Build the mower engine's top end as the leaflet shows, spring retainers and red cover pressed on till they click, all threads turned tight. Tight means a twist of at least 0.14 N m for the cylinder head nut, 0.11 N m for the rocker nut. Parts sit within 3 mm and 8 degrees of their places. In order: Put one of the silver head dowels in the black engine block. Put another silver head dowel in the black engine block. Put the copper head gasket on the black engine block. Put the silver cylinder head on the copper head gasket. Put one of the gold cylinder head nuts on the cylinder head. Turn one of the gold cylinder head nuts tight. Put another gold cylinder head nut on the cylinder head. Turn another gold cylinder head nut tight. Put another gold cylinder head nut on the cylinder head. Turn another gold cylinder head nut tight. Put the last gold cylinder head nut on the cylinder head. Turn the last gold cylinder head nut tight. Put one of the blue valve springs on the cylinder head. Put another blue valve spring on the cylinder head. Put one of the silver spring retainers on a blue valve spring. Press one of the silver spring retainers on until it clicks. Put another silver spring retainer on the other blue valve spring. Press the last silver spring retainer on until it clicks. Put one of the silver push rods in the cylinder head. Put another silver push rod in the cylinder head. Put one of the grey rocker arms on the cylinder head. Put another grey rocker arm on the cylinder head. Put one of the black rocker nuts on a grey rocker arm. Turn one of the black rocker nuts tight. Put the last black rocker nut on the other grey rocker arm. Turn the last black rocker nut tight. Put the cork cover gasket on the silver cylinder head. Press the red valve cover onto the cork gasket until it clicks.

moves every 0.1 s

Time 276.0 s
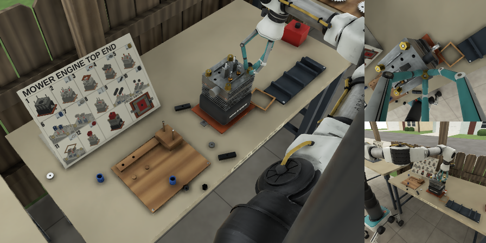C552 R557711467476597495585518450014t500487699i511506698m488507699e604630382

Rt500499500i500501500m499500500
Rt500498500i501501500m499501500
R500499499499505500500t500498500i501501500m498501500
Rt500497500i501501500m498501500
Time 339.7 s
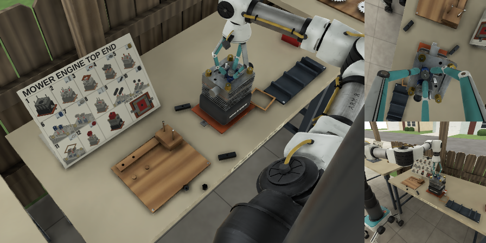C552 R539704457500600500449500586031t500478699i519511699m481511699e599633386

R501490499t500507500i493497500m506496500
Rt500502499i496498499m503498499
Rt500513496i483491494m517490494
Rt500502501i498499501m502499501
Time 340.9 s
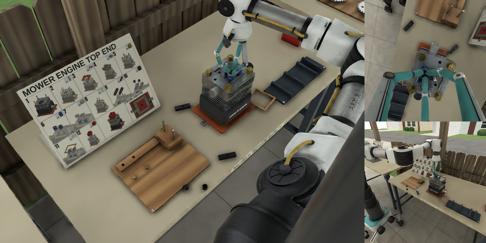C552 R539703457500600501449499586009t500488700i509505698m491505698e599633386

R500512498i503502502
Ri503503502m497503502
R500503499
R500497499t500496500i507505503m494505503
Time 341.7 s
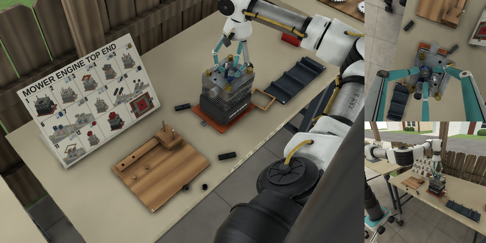C552 R539702457500600500449500586040t500476700i525514701m478514701e599633387

Ri498499499m503498499
R500499498i495497499
R500504498
R500508498
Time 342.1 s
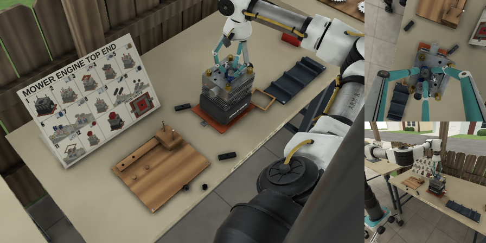C552 R539703457500600500449500586034t500477700i521512700m480512700e599633386

R500508498
R500505498i499499500
hold
hold
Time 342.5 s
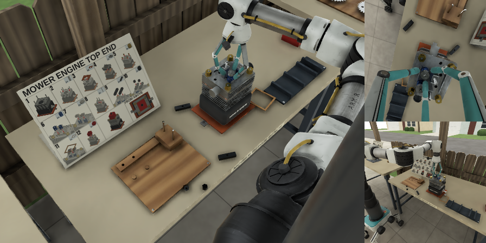C552 R539705457500600500449500586033t500477700i520511700m480512700e599633386

hold
Rt500505500i495497500m505497500
hold
Rt500505500i495497500m505497500
Rt500501500i497499499m503498499
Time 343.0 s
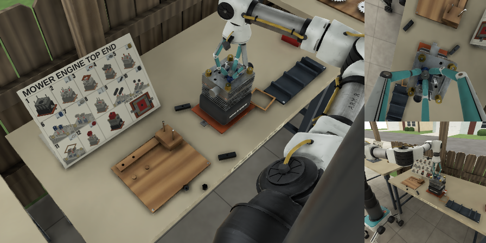C552 R539705457500600500449500586021t500483700i515508700m485509700e599633386

Rt500510497i487493495m513492495
Rt500521492i474486488m526485488
Rt500530487i463479480m537478480
Ri463479480
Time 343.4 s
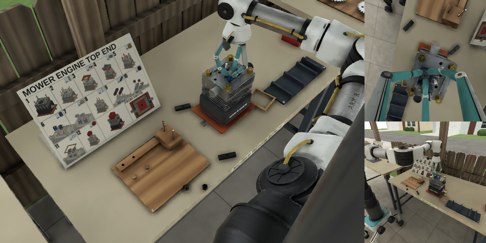C552 R539705457500600500449500586015t500487698i512505698m488508699e599633386

R500497499i463481481m536478480
R500495499i463483481m537477479
R500494499i462483481
Ri462484481
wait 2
Rt500514495i480492492m519487491
Rt500499500i500499500m501500500
Ri501500500m499500500
Rt500499500i501501500m499501500
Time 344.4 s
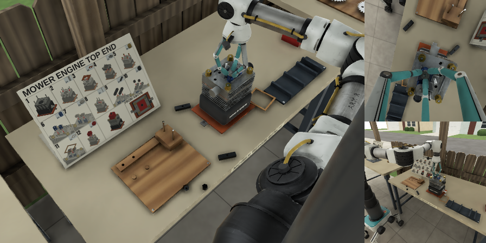C552 R539705457500600500449500586019t500484698i514505699m487508699e599633386

Rt500499499i501501499m498501499
Rt500498500m498501500
Rt500497500i502502500m497502500
Rt500499500
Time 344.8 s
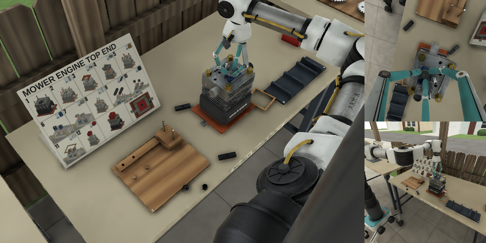C552 R539704457500600500449500586024t500482698i516507698m484510699e599633386

Rt500498500i503503500m497502500
Rt500498501i503503500
Rt500497501m498500500
Ri501502501
Rt500498501
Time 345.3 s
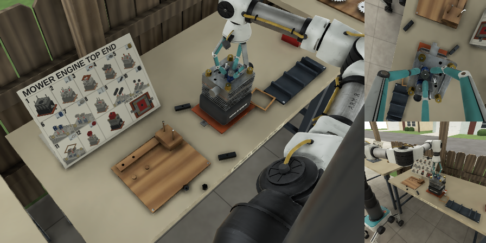C552 R539704457500600500449500586031t500478699i519511699m481511699e599633386

hold
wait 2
R500483498
R498468497
R483461491500501500500
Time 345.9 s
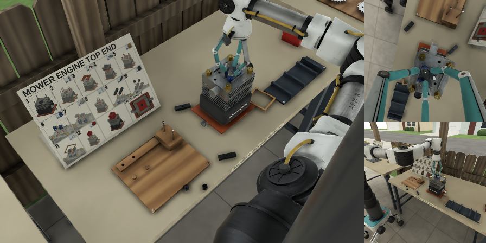C552 R539699457500600500449500586031t500477700i519511699m481511699e599633386

R467468483500503500500t500503500i498499500m501499501
R449491476500505500500t500505500i496498500m503498501
R439515471500506500500t500505500i496498500m504498500e477514516
R435533468500506500500t500504499i495498499m505497499
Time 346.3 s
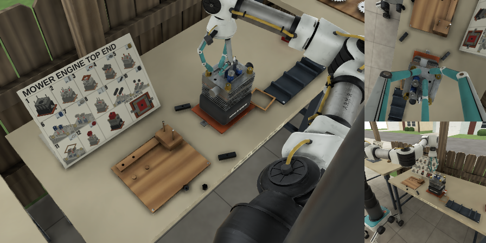C552 R524697450500600500453500588023t500483700i516509699m484509700e594636390

R434543468500506500500t500514496i483491494m517490494
R433547468500506501500t500504499i496498499m504498499
R433549467499507501500t500497501i503502501m497502501
R433548467500507501500i509505503
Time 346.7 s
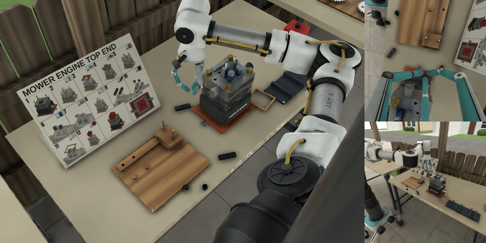C552 R503712441500600500459500591014t500486699i511507698m489507698e584643395

R435547468500507500500
R441543471500506500500e460528511
R450536475500505501500
R466524482
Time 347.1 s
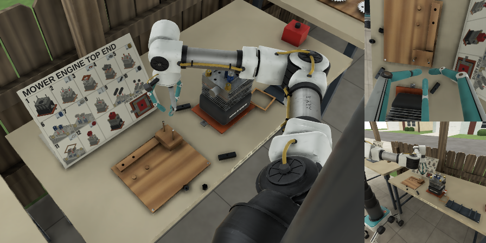C552 R485725432501600500465501594020t500484699i514508699m486508699e572652398

hold
R493504495
hold
hold
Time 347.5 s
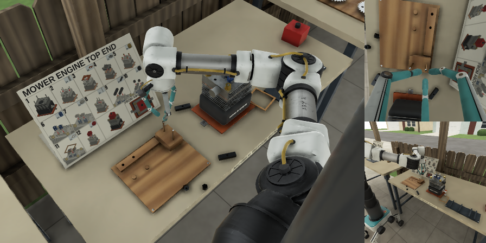C552 R482728431500600500466500594020t500484699i514508699m486508699e569654399

hold
hold
hold
hold
R501498499
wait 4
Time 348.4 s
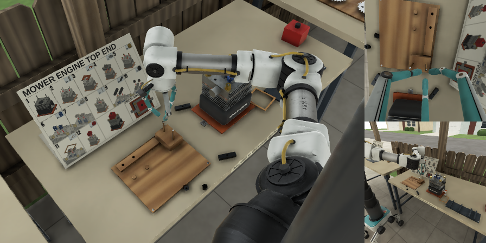C552 R482728431500600500466500594020t500484699i514508699m486508699e569654399

R499511499
R499522499
R499529499
R499527500
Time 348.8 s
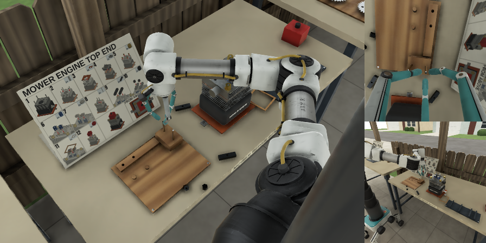C552 R482734431500600499466500594020t500484699i514508699m486508699e568656399

R499518499
hold
hold
hold
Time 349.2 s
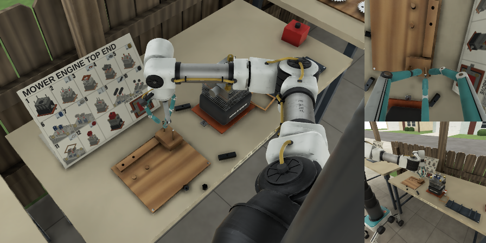C552 R482738431500600500466500594020t500484699i514508699m486508699e568657398

hold
Rt500504500i497498500m503498500
hold
Rt500504500m504498500
Rt500504500i497498500m504498500
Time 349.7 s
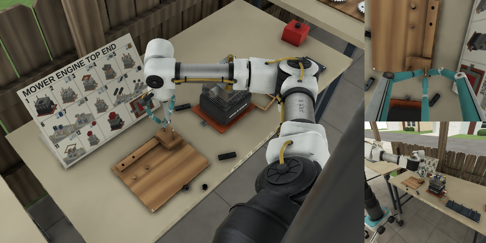C552 R482738431500600500466500594012t500488699i511507699m490506699e568657398

Rt500504500i497498500
Rt500504500m503498500
Rt500504500i497498500m503498500
Rt500504500i497498500m504498500
Rt500501500i499500500m501500500
R500499499t500504498i495497498m506496497
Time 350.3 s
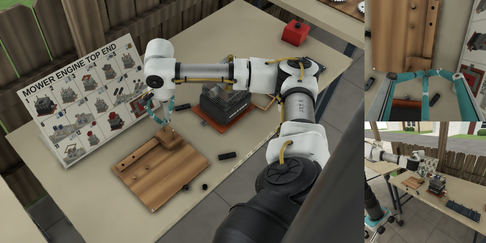C552 R482738431500600500466500594005t500493700i509505700m493505700e568657398

Rt500506497i492496496m508495496
Rt500507498i492495497
R500495498
R500489498
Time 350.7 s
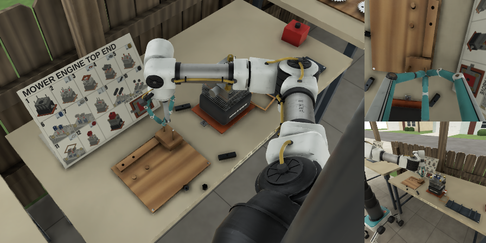C552 R482738431500600500466500594003t500494699i508505699m493504699e568658398

R500480499i492495497
R500471499
R500466499
R500464498
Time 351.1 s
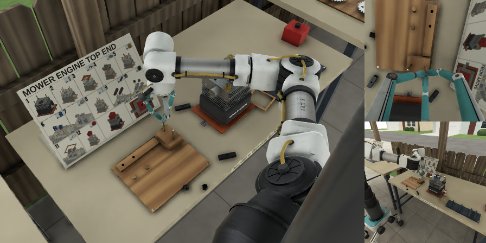C552 R481731431499600500466500594003t500494699i508504699m493504699e568655399

R501469498500500499500
hold
hold
hold
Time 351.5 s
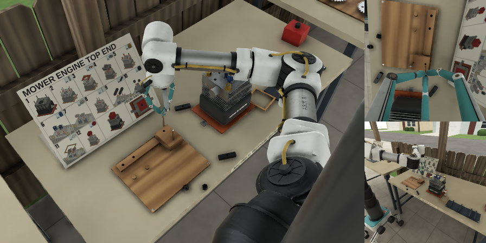C552 R482724431500600500466500594003t500494699i508504699m493504699e568653399

R500497499
hold
Ri491496497
hold
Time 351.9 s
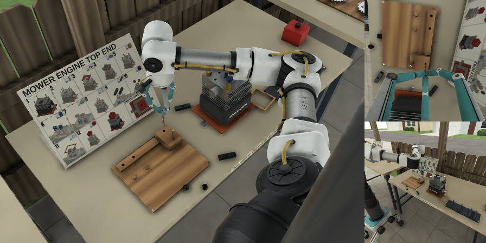C552 R482723431500600500466500594003t500494699i508505699m493504699e568653399

R501497499500499500500
R507491504500495500500
R515483510500490500500
R526472518500483500500
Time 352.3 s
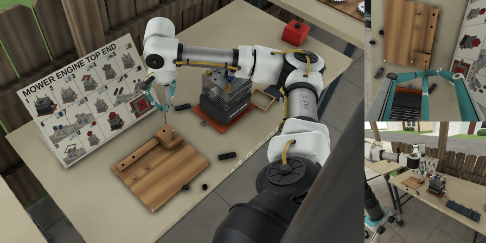C552 R484721433500600500461500592003t500494699i508505699m493504699e569652399

R535463523500478500500
R540457528500474500500
R543454529500472500500
R544453531500471500500
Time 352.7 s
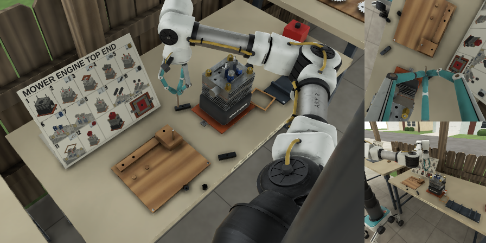C552 R496708442500600500437500578003t500494699i508505699m493504699e576647398

R544453530499471500500m508496498
R544453531499471499500
R544454531499471499500
R545456531500470500500
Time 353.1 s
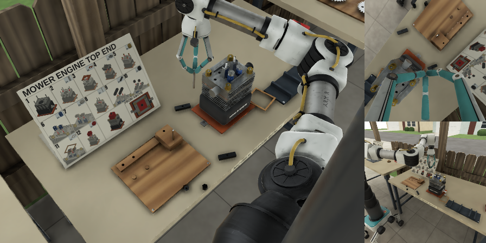C552 R510694452500600499416501555003t500494699i508505699m493504700e580642397

R547458532500469500500
R549462533500468500500e503489499
R550465535500467500500e499488501
R551469536500466500500e495489503
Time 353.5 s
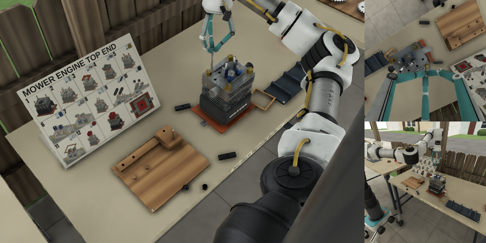C552 R525683464500600498403500524003t500494699i508505699m493504700e581638396

R550474535500467500500t500505498m509496496e491494504
R541487528500472500500e491498504
R530501519500479499500e495499502
R517512510e498502501
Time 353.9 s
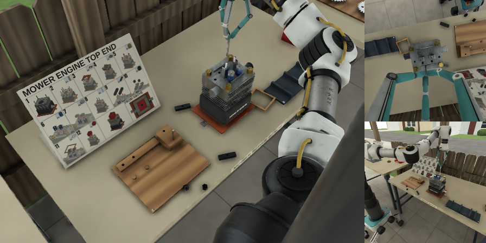C552 R537680473500600497400500495003t500494699i508505699m494504699e580636397

R509515504
R504512500
hold
hold
